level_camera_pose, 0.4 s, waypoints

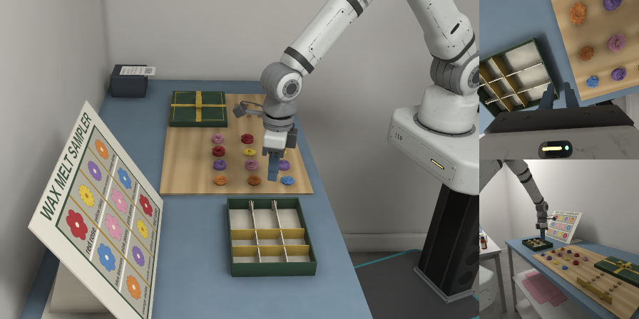R 105 628 994, 0 100 0, 19 0 98, 20. Base. Camera 721, 2 51 86, 100 -4 0
R526657499500600500519500598020 B500500500

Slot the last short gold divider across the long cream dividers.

R531657536501600500552499585020
